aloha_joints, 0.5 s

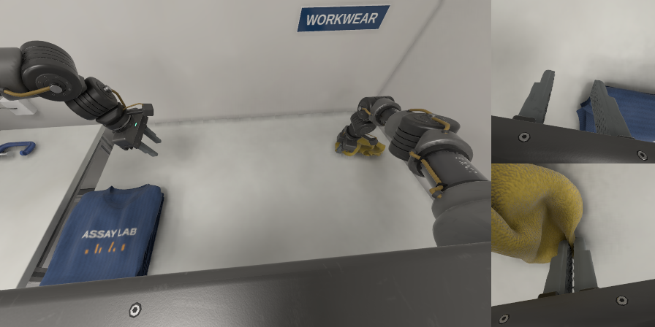R joints 70 34 -91 30 -61 0 16, 634 -509 775, 15 -5 -99, -93 33 -15, 4. L joints 108 45 -115 109 -58 9 59, 527 259 1002, 11 -27 -96, -99 8 -14, 41. Torso joints 768. Base. Head -5 55. Camera 120 -4 1453, 57 -5 -82, -9 -100 0
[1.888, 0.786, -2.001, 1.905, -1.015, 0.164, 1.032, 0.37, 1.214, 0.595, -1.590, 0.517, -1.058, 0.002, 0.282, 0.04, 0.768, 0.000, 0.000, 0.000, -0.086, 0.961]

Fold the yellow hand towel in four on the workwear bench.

[1.889, 0.786, -2.000, 1.907, -1.016, 0.163, 1.035, 0.37, 1.231, 0.655, -1.559, 0.641, -1.087, -0.051, 0.317, 0.00, 0.768, 0.000, 0.000, 0.000, -0.084, 0.960]
